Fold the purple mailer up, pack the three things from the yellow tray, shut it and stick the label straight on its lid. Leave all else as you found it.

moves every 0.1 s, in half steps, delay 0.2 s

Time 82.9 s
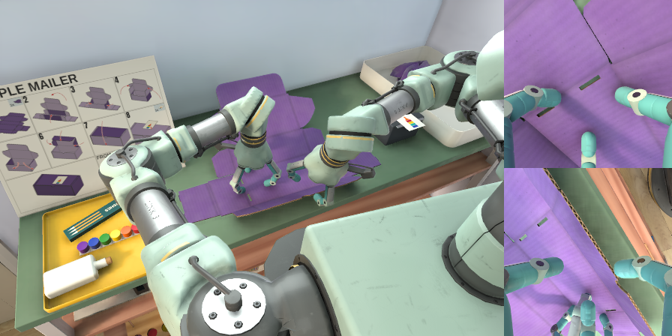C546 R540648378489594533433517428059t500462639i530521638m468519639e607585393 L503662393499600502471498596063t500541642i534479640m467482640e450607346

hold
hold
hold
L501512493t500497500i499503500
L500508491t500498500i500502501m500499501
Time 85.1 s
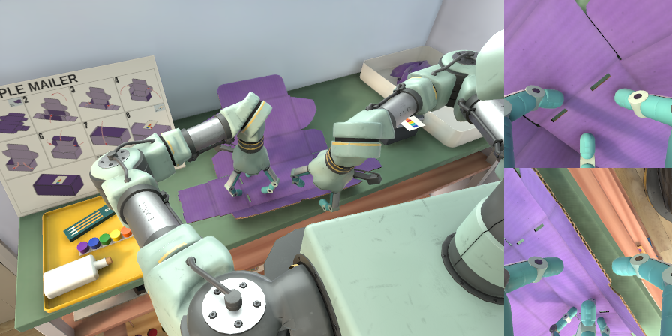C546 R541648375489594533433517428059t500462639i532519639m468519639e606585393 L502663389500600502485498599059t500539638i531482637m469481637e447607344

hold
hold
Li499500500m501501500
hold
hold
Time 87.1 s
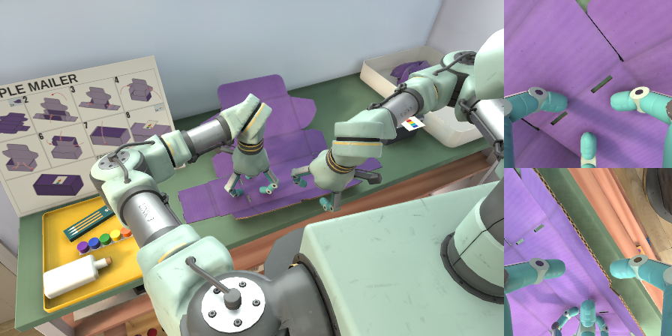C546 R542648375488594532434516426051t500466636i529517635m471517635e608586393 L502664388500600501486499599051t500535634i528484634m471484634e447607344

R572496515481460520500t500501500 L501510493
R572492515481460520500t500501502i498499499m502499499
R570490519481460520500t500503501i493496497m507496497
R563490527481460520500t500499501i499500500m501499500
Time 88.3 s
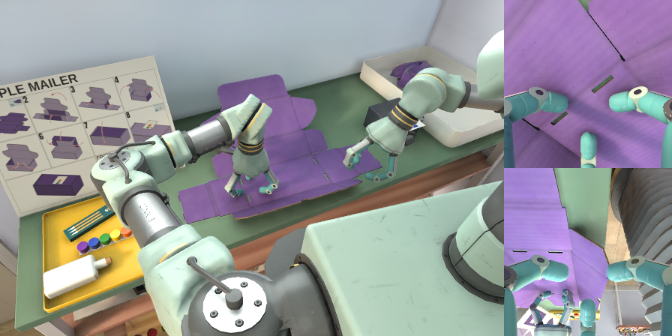C546 R569647392453586480497475403045t500469633i527515633m474515633e660593374 L502664388500600501485499599049t500533633i528485633m472485633e447607344

R500576509
R496562500
R494540497
R488518495
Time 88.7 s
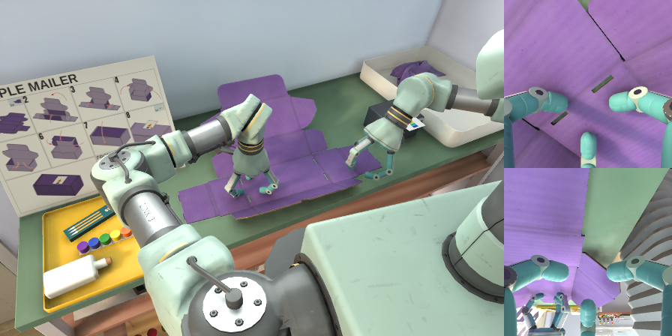C546 R570657396451582471508471405045t500469633i527515633m474515633e657599375 L502664388500600501485499599048t500533633i528484633m472485633e447607344

R479506491
R468498488e480502513
R456492488e472496520
R453480494
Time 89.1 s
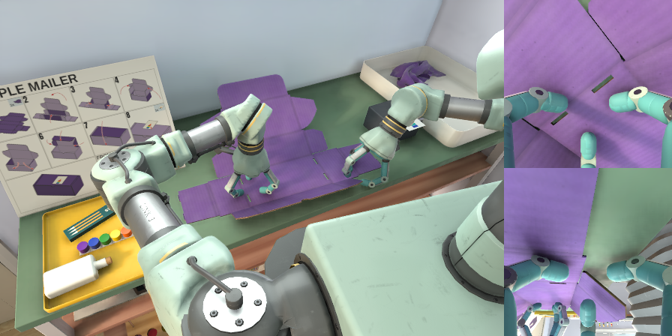C546 R568661395451582471508471405045t500469633i527515633m474515633e656601376 L502664388500600501485499599048t500533633i528485633m472485633e447607344

R458468507
R462460519
R460460522
R451464518i497500499
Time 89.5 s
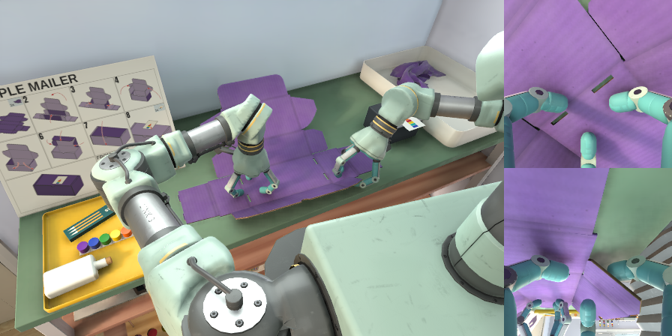C546 R562659394451582471508471405045t500470633i528515633m474515633e652600378 L502664388500600501485499599048t500533633i528484633m472485633e447607344

R445472512
R440482503
R439494493i497500500
R442504482i496500500
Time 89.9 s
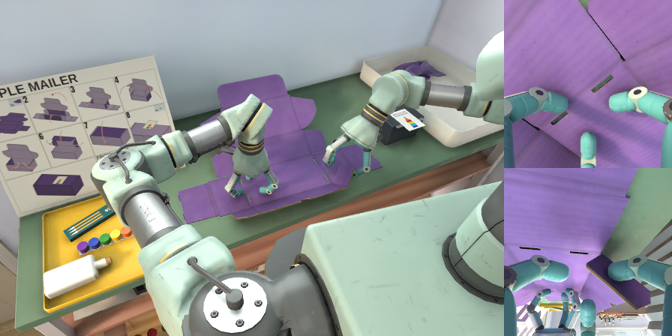C546 R555653398451582471508471405046t500469633i528516633m474515633e646597382 L502664388500600501485499599048t500533633i528484633m472485633e447608344

R448514472
R458520466
R470522466
R482516476i499500500
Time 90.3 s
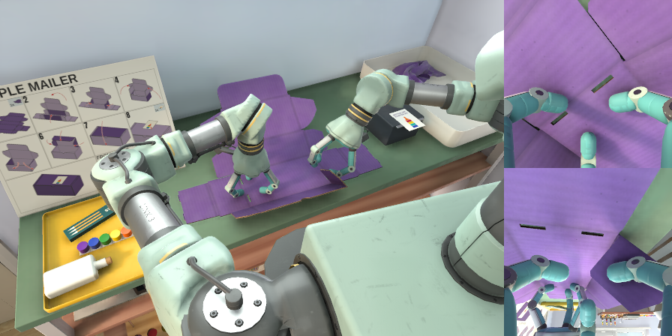C546 R545654396451582471508471405044t500469633i525515633m474515633e638599386 L502664388500600501485499599048t500533633i528484633m472485633e447608344

R491508484
Ri501500500
hold
R510496497500504500500
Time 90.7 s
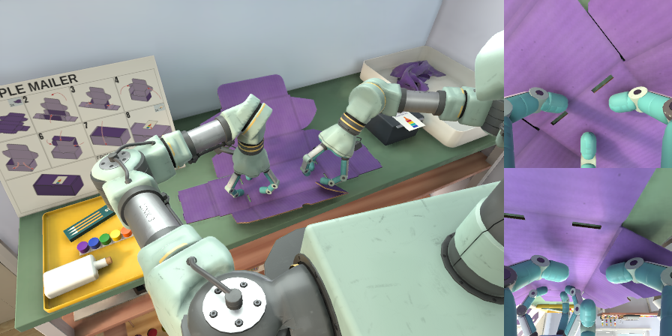C546 R542657392451582471508471405044t500469633i524515632m474515633e637601386 L502664388500600501485499599048t500533633i528484633m472485633e447608344

R529492495500510500500i501501500
R556484494500518500500
R582474491500528500500i502501500
R596472504500534500500i502501501 Lt500499500m500499500
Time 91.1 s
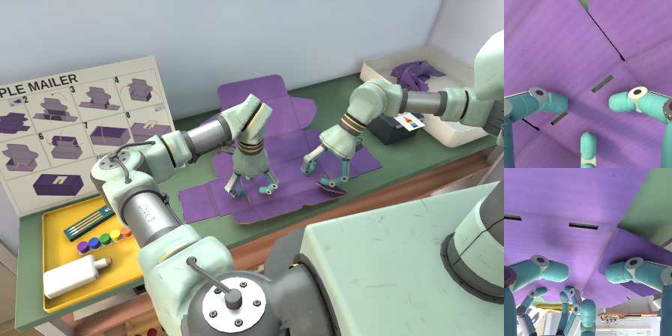C546 R543656392451582472507471404044t500469633i525515632m474515633e638601385 L502664388500600501485499599048t500533633i528484633m472485633e447607344

R599476525500536500500
R588486552500536500500
R570494573500536500500
R541502587500536500500 Li500499501
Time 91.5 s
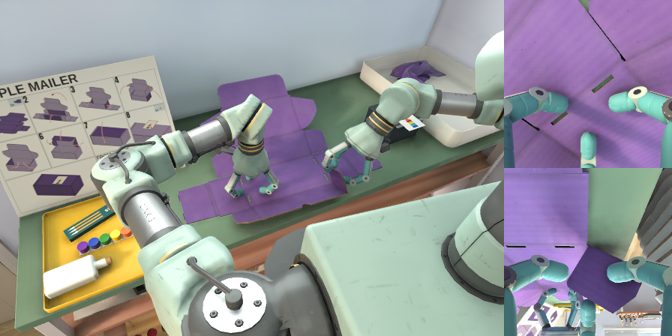C546 R559653394446582482488471405045t500469633i526516633m474515633e657598375 L502664388500600501485499599047t500532633i528485633m472485633e447608344

R505508596500534500500
R477514599500532500500
R459514600502532499500
R457514592502530499500
